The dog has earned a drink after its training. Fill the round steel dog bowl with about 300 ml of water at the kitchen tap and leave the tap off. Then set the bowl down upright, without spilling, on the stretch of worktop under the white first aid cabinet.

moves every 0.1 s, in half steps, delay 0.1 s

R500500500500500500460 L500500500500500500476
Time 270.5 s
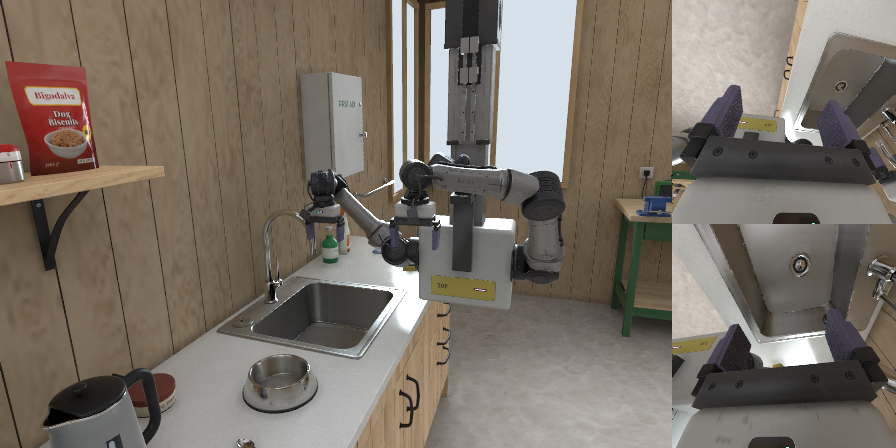C514 R486594590500600500409500541094e491562671 L545581516500600500409500541094e625552518

R496492498497498500460 L502508490500498500500
R489480497493498501460 L503520473500494503500
R478462493486496505460 L504538451501490507500
R469446490480492507460 L508556431502486509500
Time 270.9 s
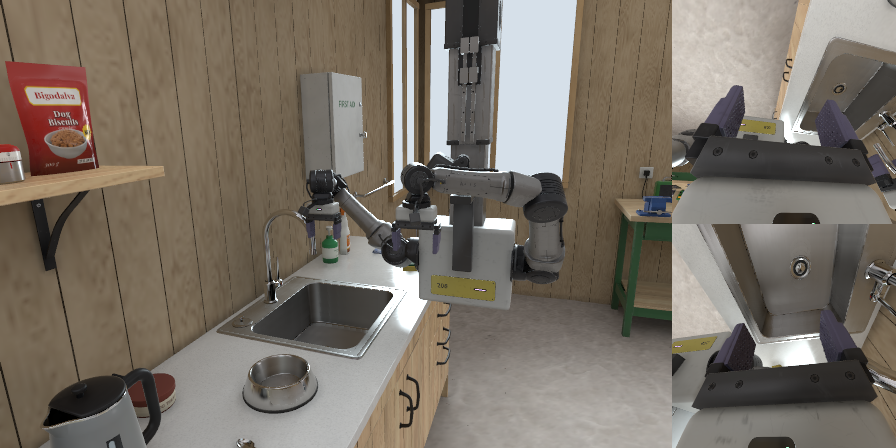C514 R483590590499600495408501539072e490563671 L545585511498600500407498537080e627554515

R462432488474490507464 L510566418502484509500
R460426488473488506500 L511570413501482510500e525534459
R457424488471488507500 L509570411501482510500e525534462
R458424486471490510500 L511570410501482510500e522540462
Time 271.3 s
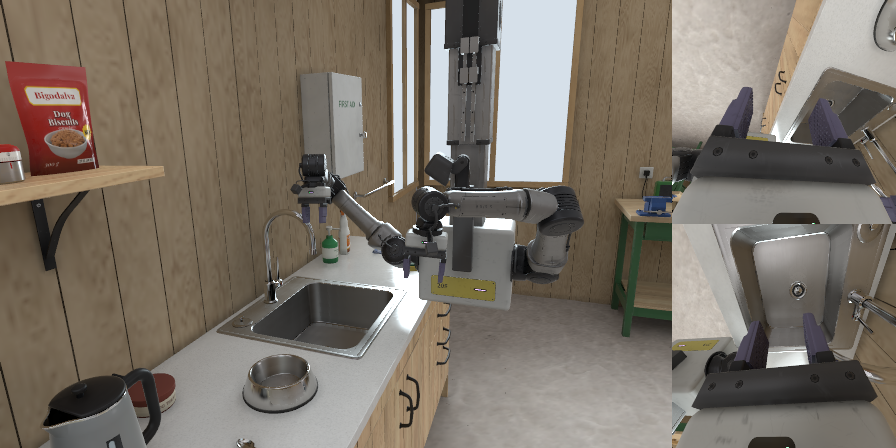C514 R475575587495597476405503531036e489565672 L547599493491600501404491526070e632561506

R458426484470490508500 L511570410501482510500e519544461
R458430484471488507500 L509570411502482511500e518546463
R460430482470488508500 L509570411502482511500
R463432482470490508500 L509570411501482510500
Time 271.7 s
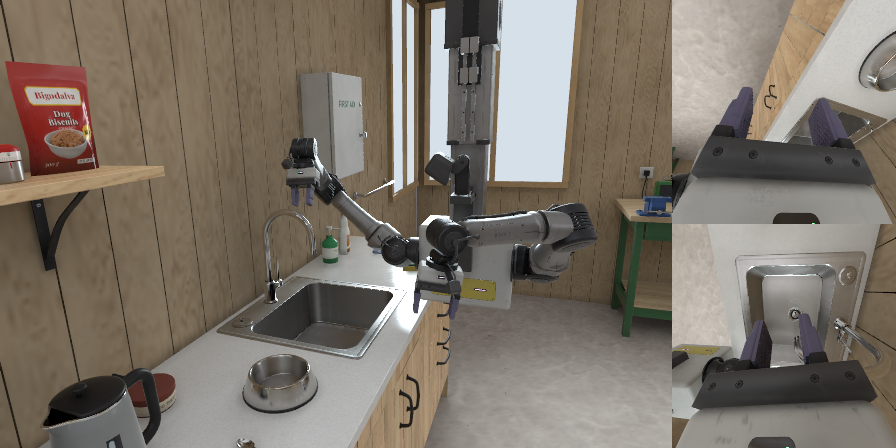C514 R467560584493589456403504523036e487565670 L549613475483599501402483513070e635571498

R463434482470490508500 L511570410501480510500
R461436481471488507500 L511570410501480510500
R464438481473490508500 L511570413501482510500e500552476
R468444483474490507500 L510566416499484511500e497550479
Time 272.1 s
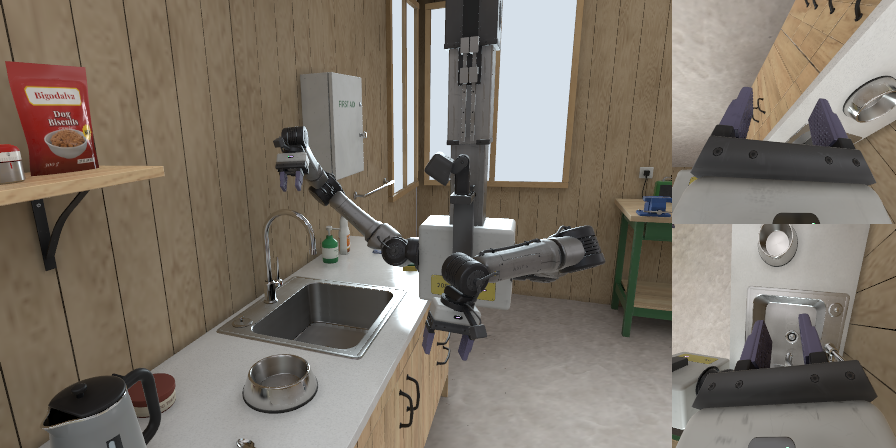C514 R459547580493578438401502514036e485565666 L551628456477597499403477499070e635582492

R475454487478492506500 L508556428500486508500e492544485
R481468490484494503500 L506542447500488506500
R489480494490498504500 L502522469
L502510487500498503500
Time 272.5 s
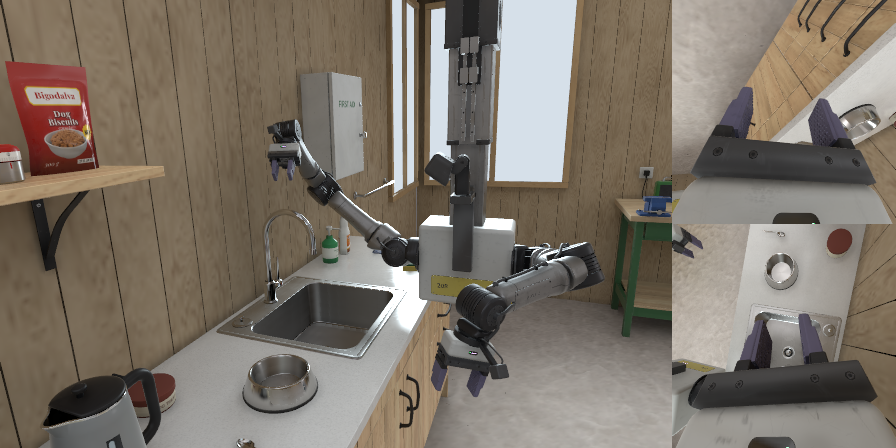C514 R455539578493570429400500510036e484564664 L552637445472596498404472491070e634590490

hold
hold
hold
hold
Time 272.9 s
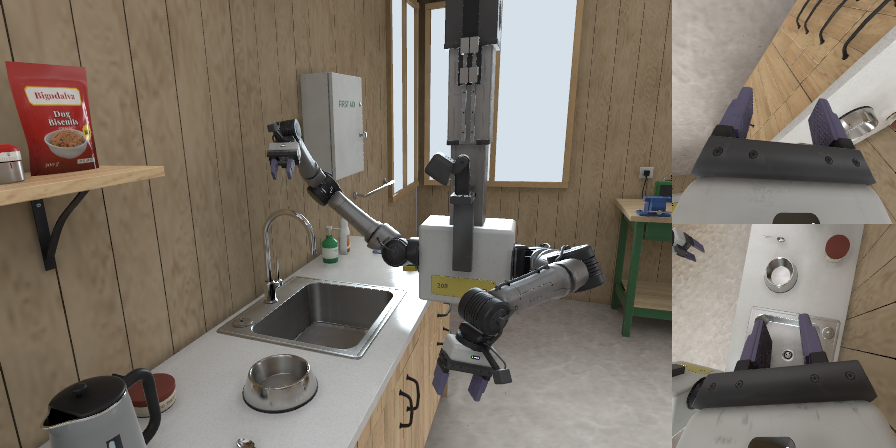C514 R455539578492569428401500510036e484565664 L552638444471596498405471491070e634590490

B500500499
B501500491
B503500478
B505500462
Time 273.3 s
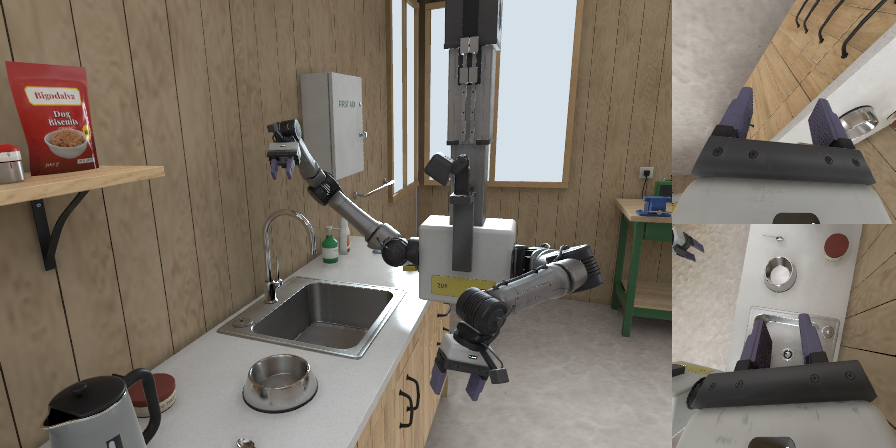C514 R454539582491569428401500513036e485565667 L548637445471596498404471494070e631590488

B507500448
B508501437
B509501430
B510501426
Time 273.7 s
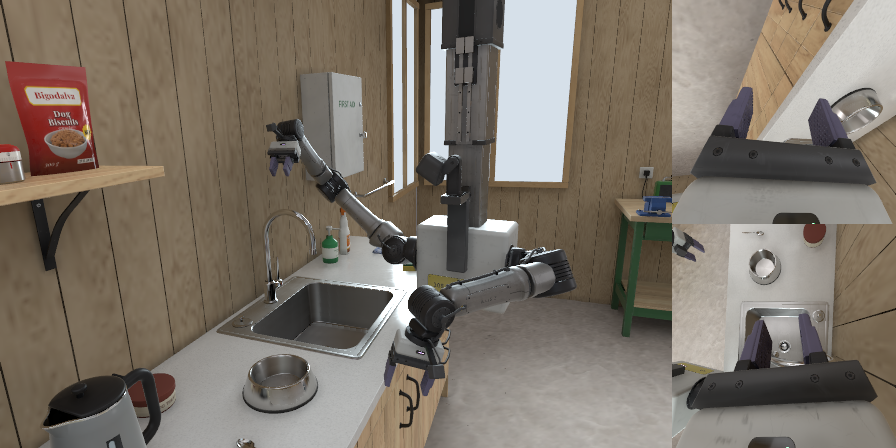C514 R450539605479569431404500529036e495565684 L520637455472596503405471510070e609590483

B511502424
B510503426
B509503433
B507502442
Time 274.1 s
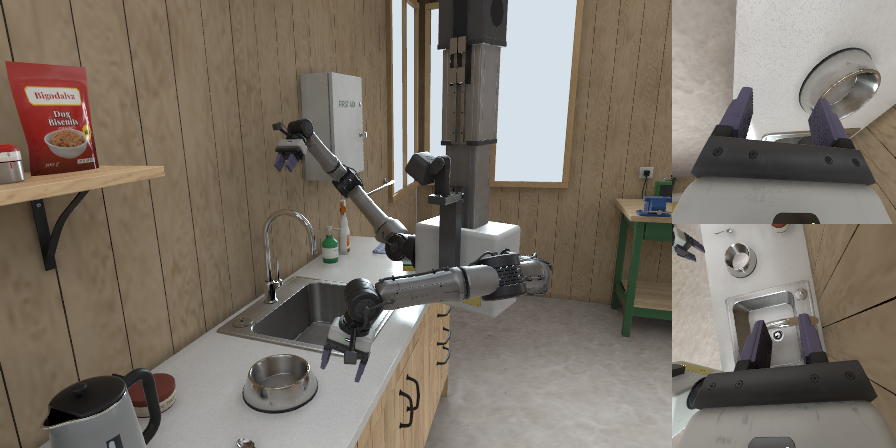C514 R452539634465569437413500549036e512565701 L488637472473596509409472530070e581590481

B505502453
B503502467
B502501483
hold
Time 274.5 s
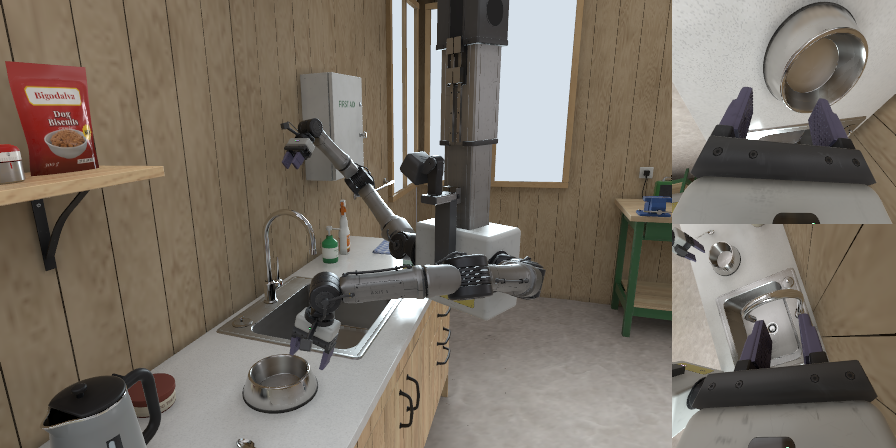C514 R455539648458569441418500558036e522565709 L475638484474596512413472539070e568590483

L499498499
hold
hold
hold
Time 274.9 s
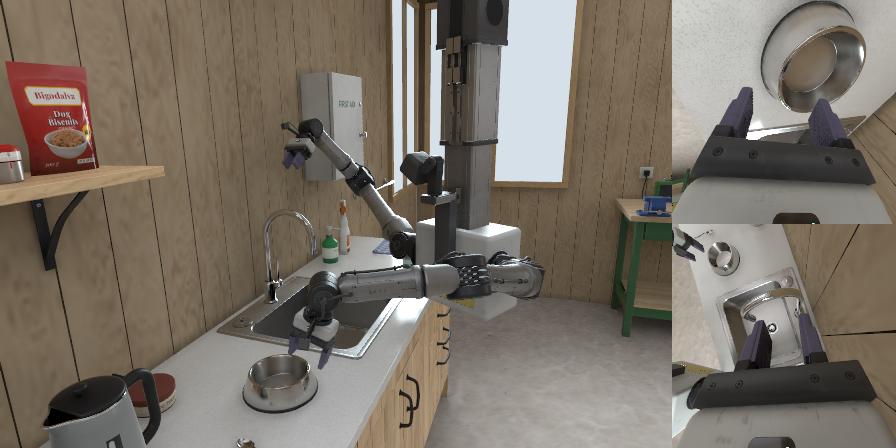C514 R455539648458569441418500558036e522565708 L475637483474596512413471539070e568590483

hold
L499520499
L497540500
L497560500
L497568500
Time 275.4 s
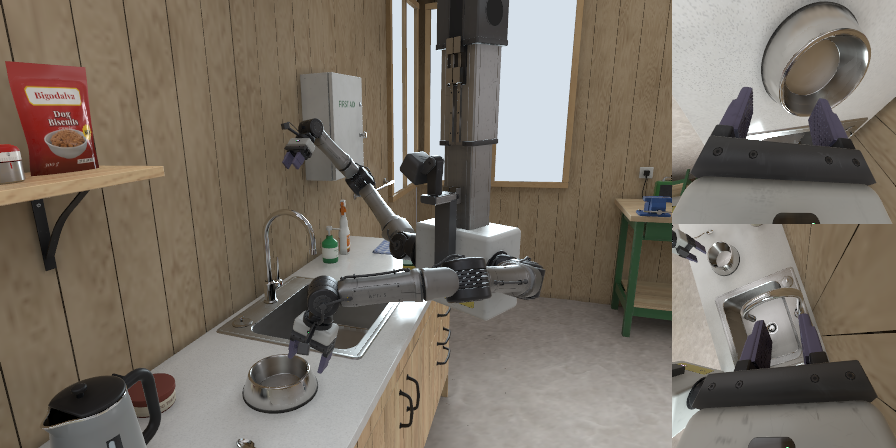C514 R455539648458569441418500558036e522565708 L474642483474596512413471539070e567594482

L500572497
L509568495e503524489
L533546483
L558524475
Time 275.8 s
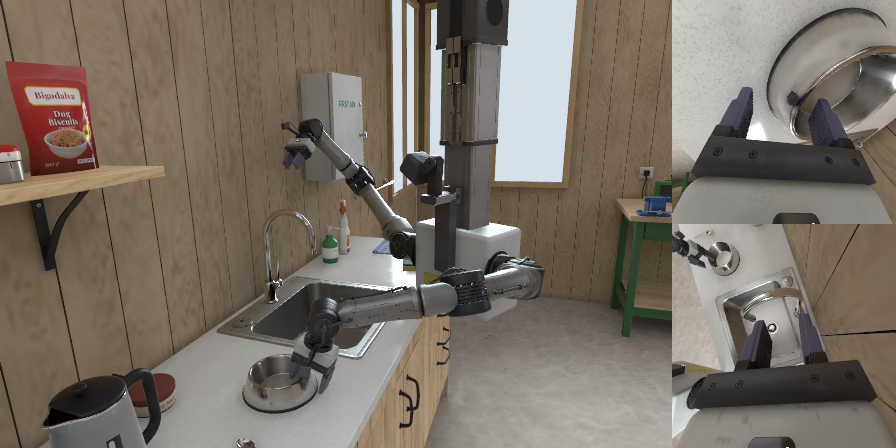C514 R455539648458569441418500558036e522564708 L475657483474596512413471539070e569599479

L573506467
L581506465
L584506462e573484459
L583506464e573484464
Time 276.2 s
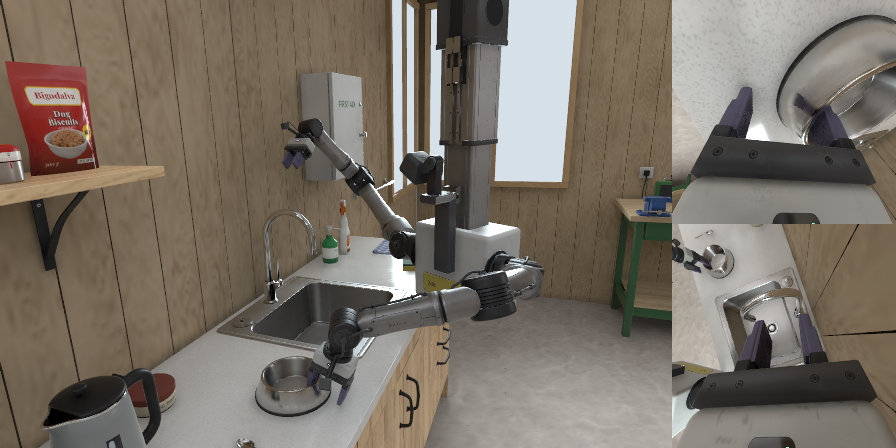C514 R455539648458569441418500558036e522565709 L489658476473595512413470539071e583596469

L581504465e573488467
L583504464e574492469
L577504466
L568504471500500497488
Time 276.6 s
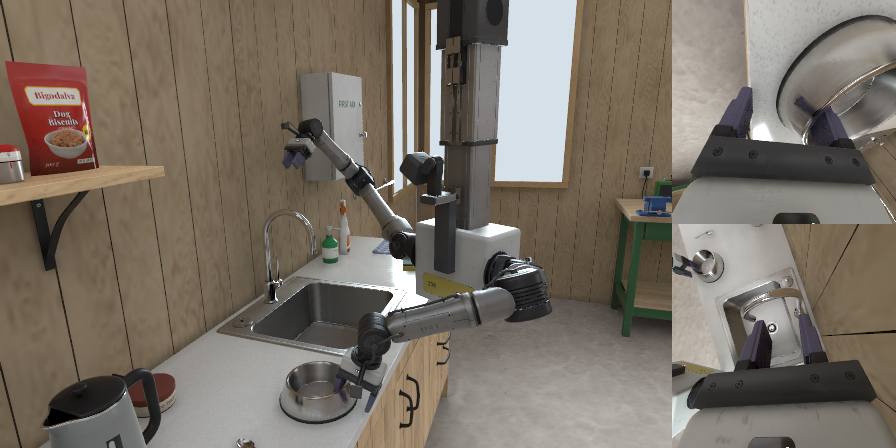C514 R455539648458569441418500558036e522565708 L504658469473596512413470539071e598594463

L542510484
L516516494
L496522501
L488522505
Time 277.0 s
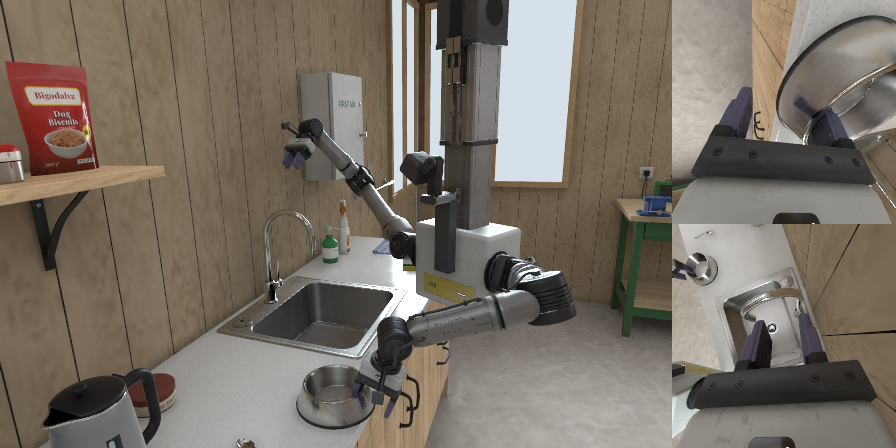C514 R455539648458569441418500558036e522565708 L511659467473595512413470539068e602595461

hold
L499510501
hold
L500504500499500499500
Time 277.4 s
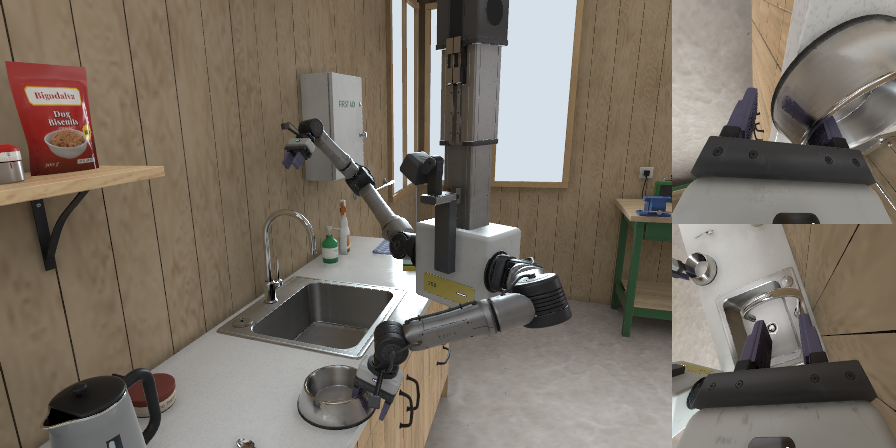C514 R455539648458569441418500558036e522565708 L509662467473596512413470539060e601596461

hold
hold
hold
L501506499
L500510500
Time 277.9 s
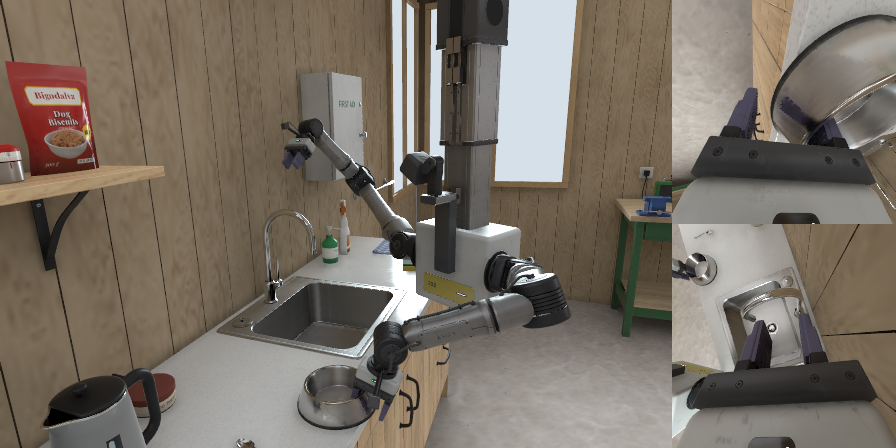C514 R455539648458569441418500558036e522565708 L509662467473596512413471539060e600596461

L500514500
L500516500
L500516500
L503500500
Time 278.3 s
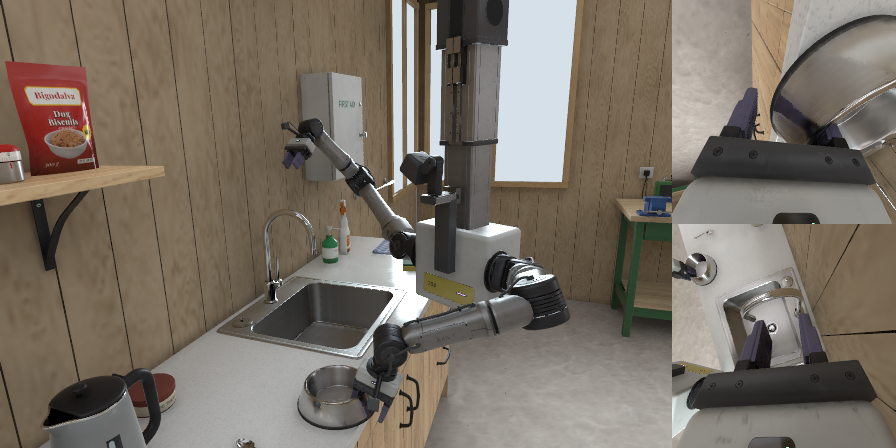C514 R455539648458569441418500558036e522565708 L509663467473595512413470539060e600597461

hold
hold
hold
hold
hold
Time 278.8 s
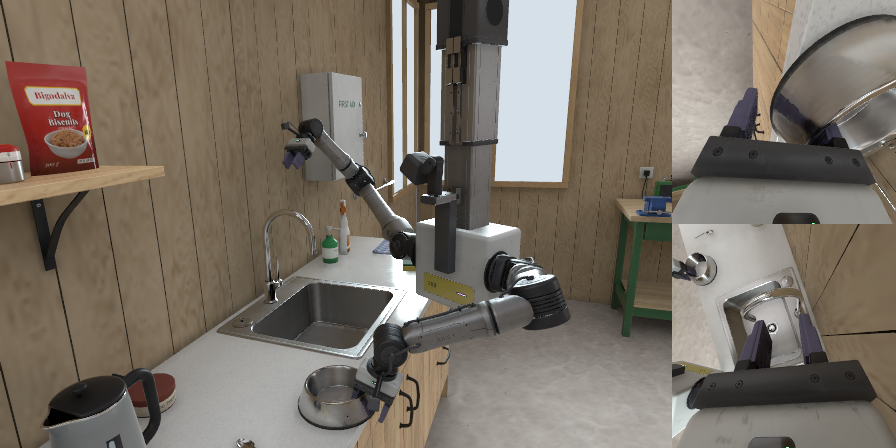C514 R455539648458569441418500558036e522565708 L509663467474596512413471539060e600597461

L501502499500500500460
L501502499500500500460
L501502499499500499460
hold
L504504499499500499460
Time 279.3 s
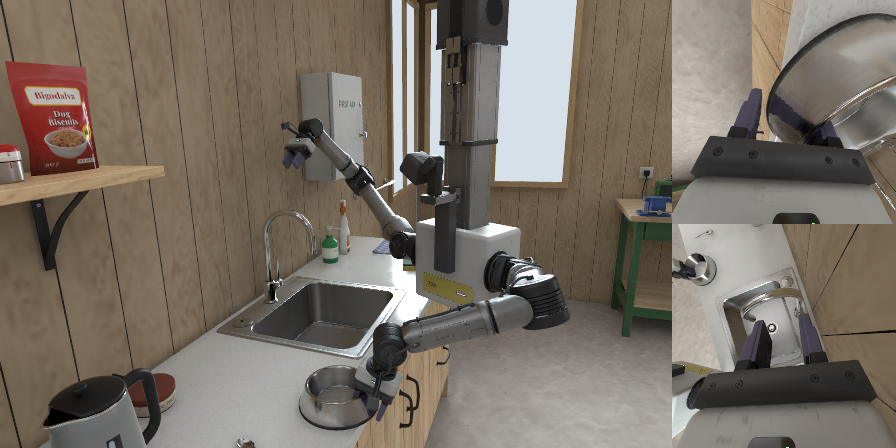C514 R455539648458569441418500558036e522565708 L508663468473596512413471539047e600597461

L506506497499500499490
L506506497500500497490
L504506499500500497490
hold
hold
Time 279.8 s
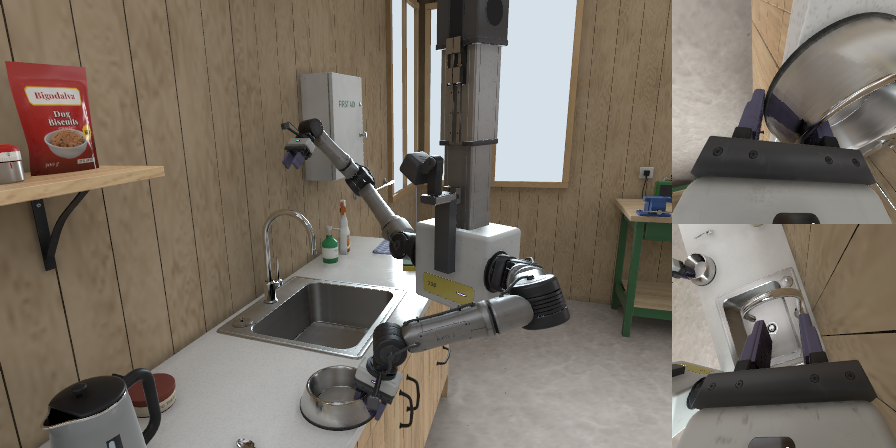C514 R455539648458569441418500558036e522565708 L509663467473596512413471539045e600597461

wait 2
R501510499500504500500 L504486499
R500522497501510499500 L504464502
R497534497502516496500 L496436520500502500500
R496544496502520496500 L488424540500506503500e496456514
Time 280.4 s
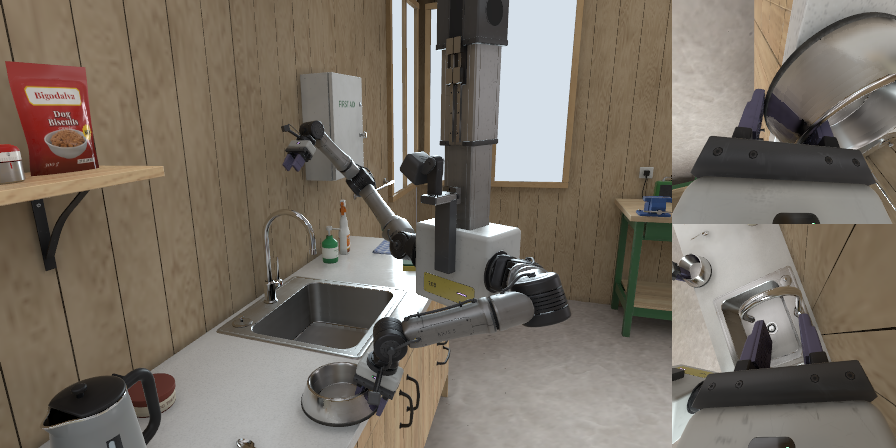C514 R455543647455570444422500563036e523566710 L509656469474596512413472540045e601594462

R496554496502524496500 L480444571501510501500
R496560496503526495500 L479472594500514500500
R496562496502528493500 L480494609500516500500
R496560496502528493500 L477498609501514501500e459484523
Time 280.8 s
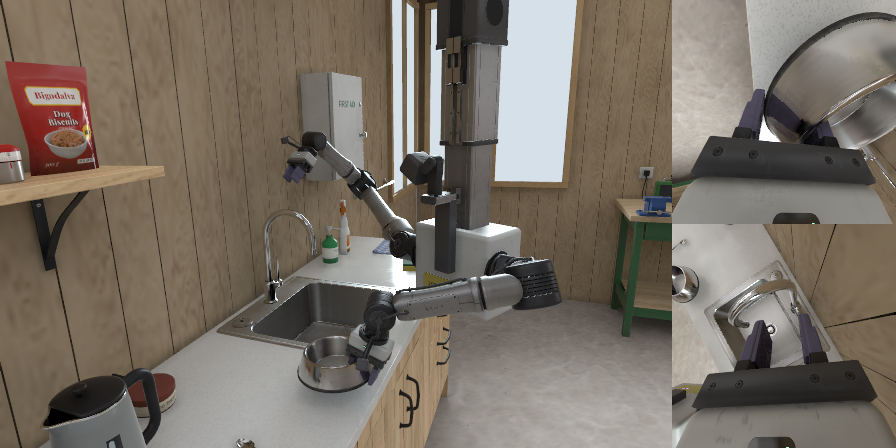C514 R454555646449573454435502576036e525570714 L506649486476596514417472547045e596588466

R497562494503528495500 L477502606501514501500e453482529
R497562494503528495500 L477502606501514501500
R497562494503528495500 L478502608500516500500
R496562496503526495500e514492501 L477502609501516499500
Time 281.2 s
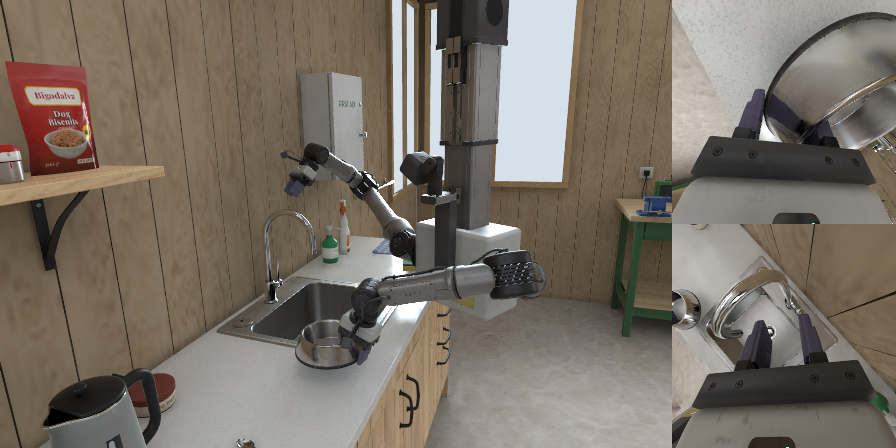C514 R453568645444576467452503588036e527571715 L501649509477596516422472556045e585585472

R496562496503526495500 L476502608501514501500
R499562496502528493500 L477502606501514501500e444490545
R500562494502528493500 L478502608501516501500e442490549
R497562494503528495500 L477500609501516501500e442494552
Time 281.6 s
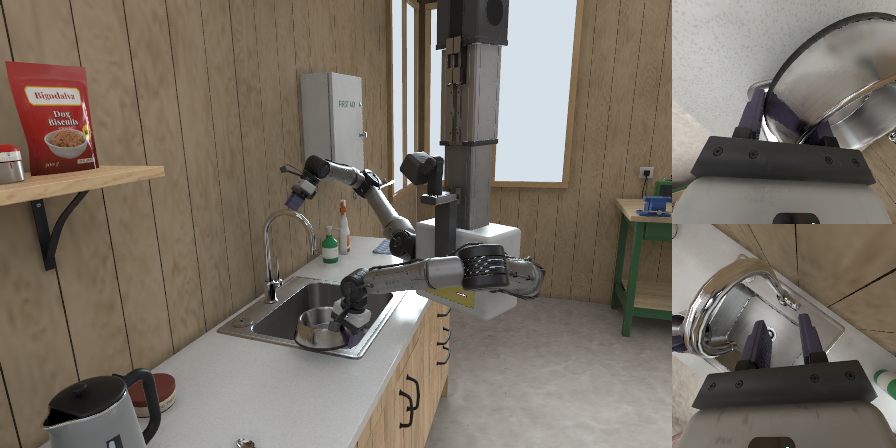C514 R453581644442579479470503595036e529568714 L497650531479596519428472564045e573583482

R497562494503528495500 L478500608501514501500e443498556
R499562496503528495500 L477502606501514501500e444498561
R499562496502528493500 L477502606501514501500
R499562496502528493500 L477502606501516499500
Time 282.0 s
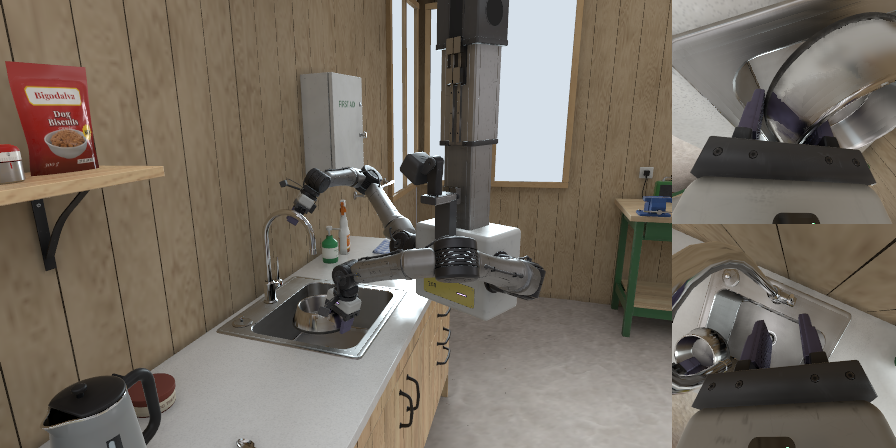C514 R452594643442581493491502600036e529563711 L492650554481596521435472571045e561582494

R497564494502526496500 L478500608501516499500
R493566495502526496500 L478502608501514501500e451508574
R485572498502520496500 L478504608501514501500e455508578
R473572500502514496500 L477510604501514501500e456516577
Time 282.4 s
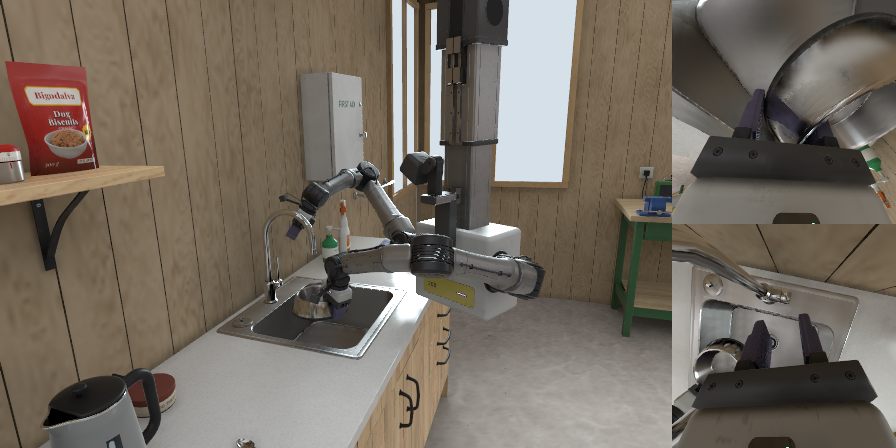C514 R451608642445583504509500600036e525560705 L488651576484596523443472577045e551585510

R467564502 L481532587501512501500e460530566
R467552502 L486554566501510501500e466538552
R474540501 L494560538
R483528502 L499548514
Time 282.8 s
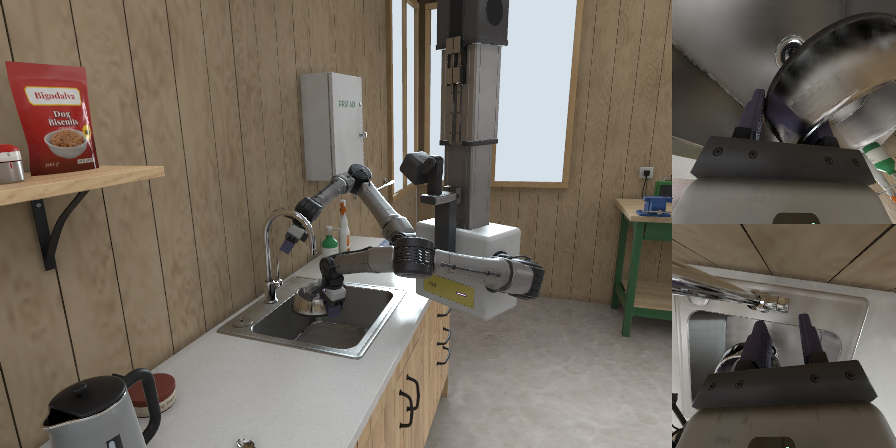C514 R444619643446584506511500599036e517562704 L485660591486596524449472581045e544592521

R492514500 L500526500
R497504500
hold
hold
R492512500
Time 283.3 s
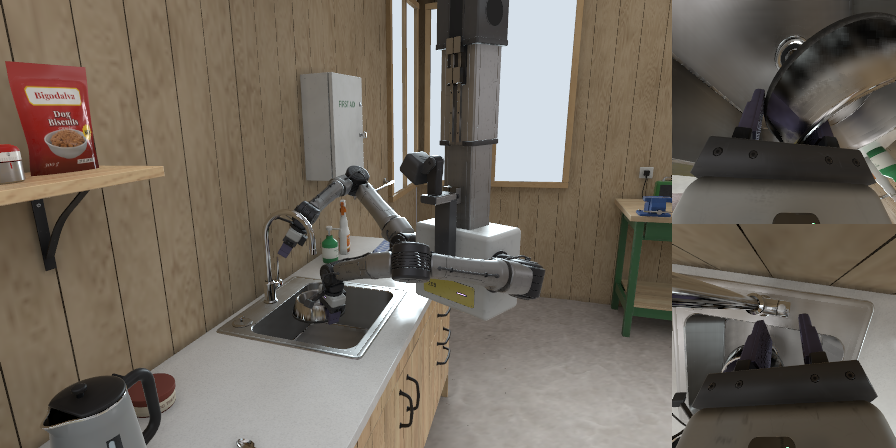C514 R443621643446584506511500599036e516563704 L485664591485596524449472581045e543594522

R483526499500500500496
R476536500
R473538503500500500496
R474536504
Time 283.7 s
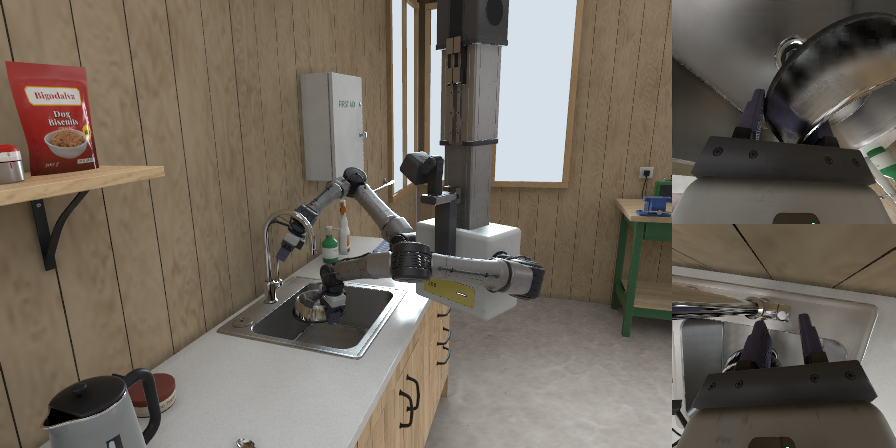C514 R440627643446584506511500599034e512566703 L485664591485596524449472581045e543593522

R477534502
R479530500
R483526502
R490514501
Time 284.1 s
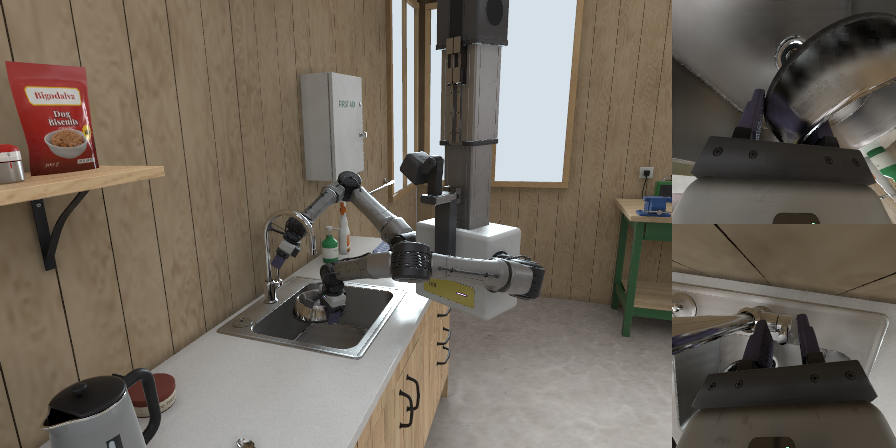C514 R435634644446584506511500599032e507570702 L485664591485596524449472581045e543593522

R497504500500500500497
R500500500499500501497
R500500500500500500496
hold
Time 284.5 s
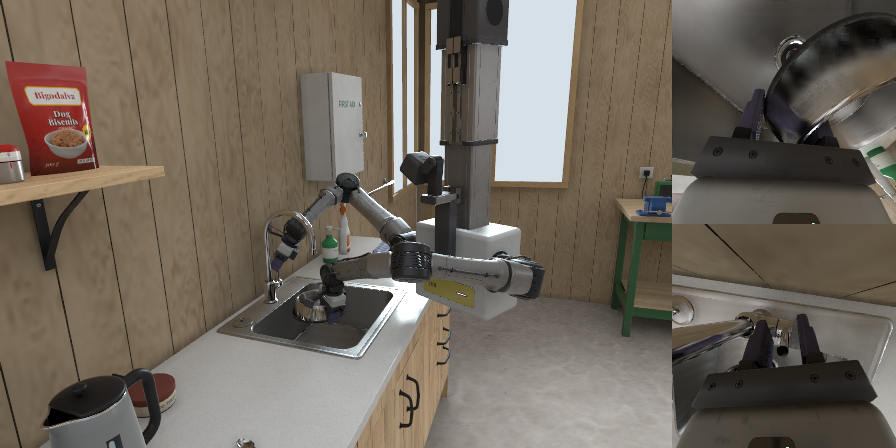C514 R434635644446584506511500599029e507570702 L485664591485596524449472581045e543593522

R500498500500500500496
hold
R500500500500500500496
hold
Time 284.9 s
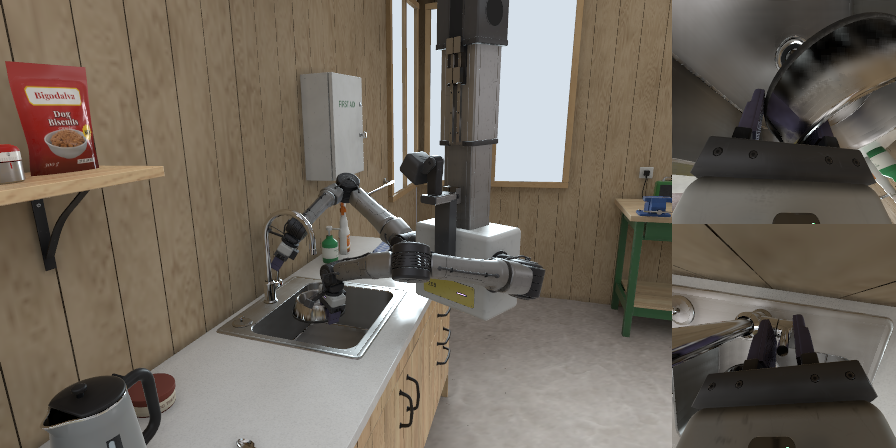C514 R434635644446584506511500599020e507570702 L485664591485596524449472581045e543593522

R500500500500500500496
hold
R500500500500500500496
hold
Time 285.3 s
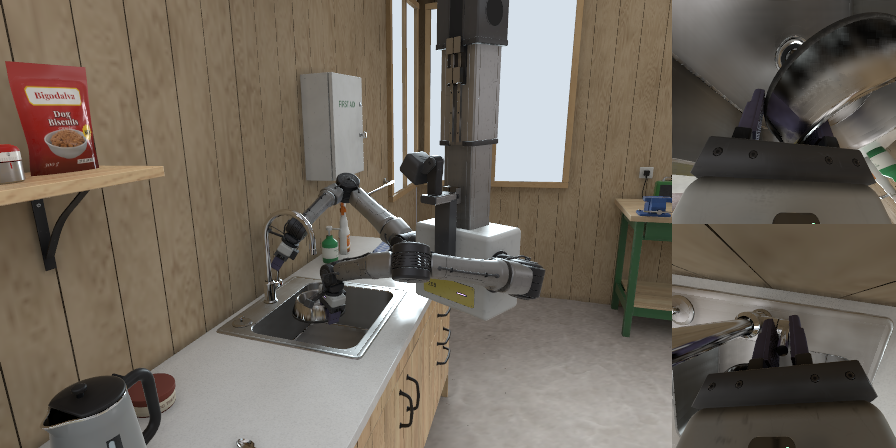C514 R434635644446584506511500599016e507570702 L485664591485596524449472581045e543593522

R500500500501500501496
hold
R499500501503500500496
hold
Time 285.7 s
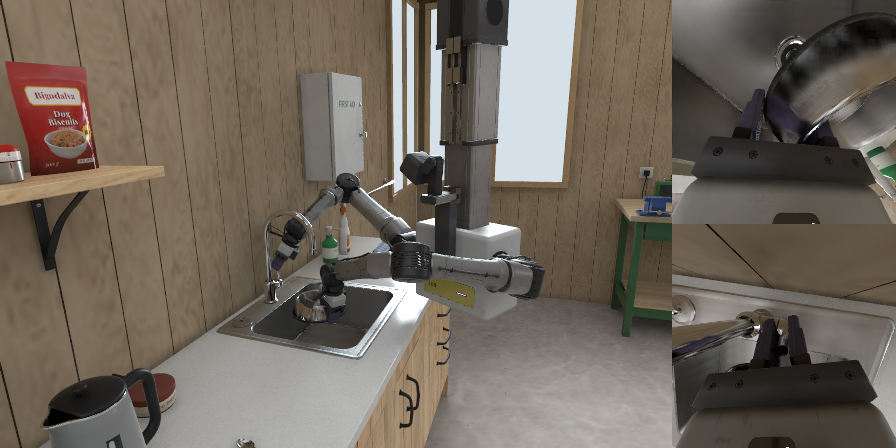C514 R434635644445584505511501599014e507571703 L485664591485596524449472581045e543593522

R499500501503500500505
hold
hold
R507500499509500508500
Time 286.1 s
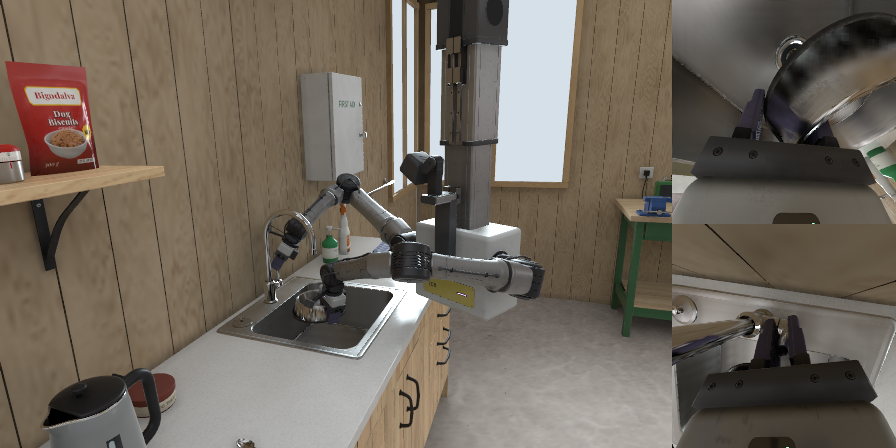C514 R434635643445584504511502599013e507571703 L485664591485596524449472581045e543593522

R514500495516502515500
R525502491521502524500
R533506489525502528500 L500500500
R539510487528502534500e483472457
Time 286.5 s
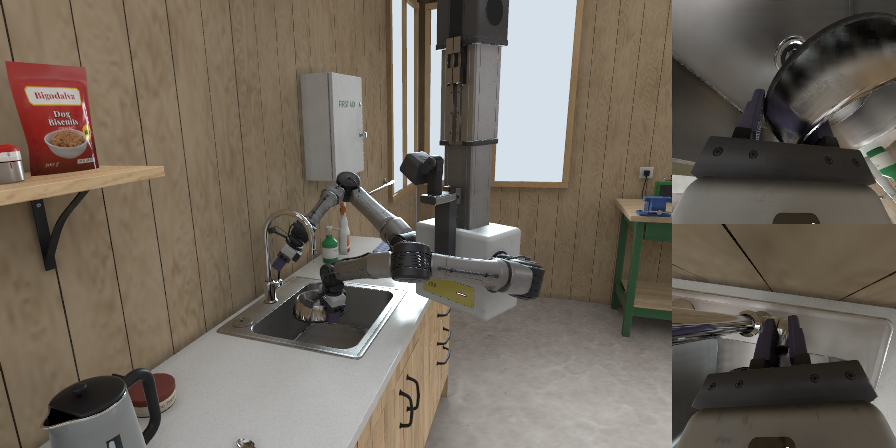C514 R437635642434574512513496599014e507568700 L485664591485596524449472581045e543594522

R536514486527504533500e472478450
R523510490517502519500
R510506496510502505500
hold
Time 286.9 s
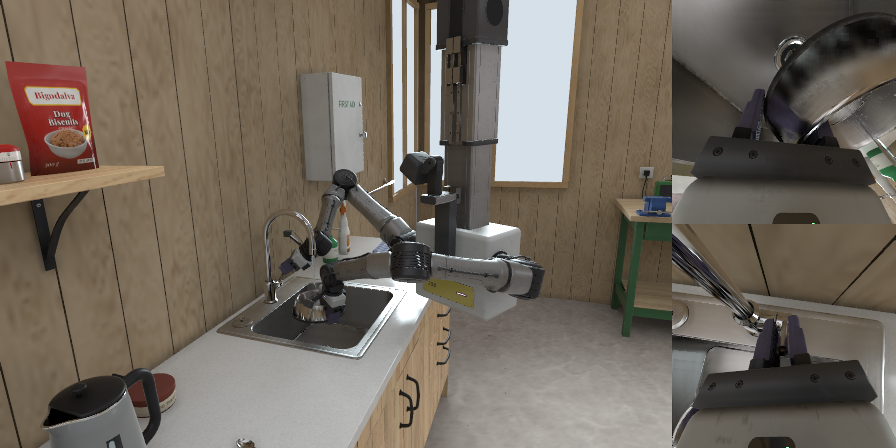C514 R443636640421558520515486598014e504566695 L485664591485596524449472581045e543594522

hold
hold
hold
hold
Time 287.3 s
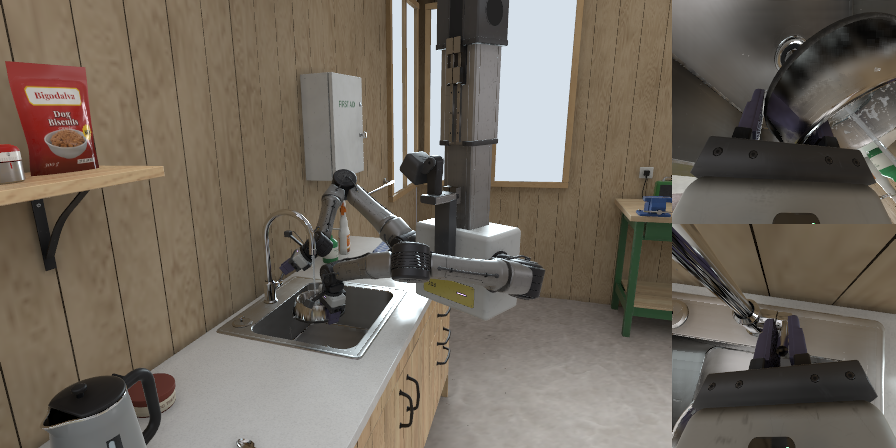C514 R443636640421558521515486598014e504566695 L485664591485596524449472581045e543594522

hold
hold
hold
hold
